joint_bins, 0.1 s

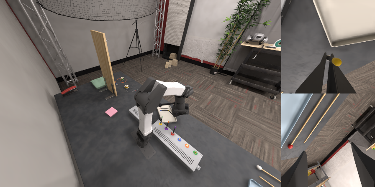R joints -9 -27 125 35 81 30, 363 -298 176, 74 4 -67, 37 81 46, 75. L joints 0 -1 115 57 77 -55, 341 294 79, 17 -23 -96, 83 56 1, 8. Camera -112 70 656, 44 63 -64, 82 -57 0

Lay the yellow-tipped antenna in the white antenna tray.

128 128 128 128 128 128 255 109 130 130 117 115 128 0
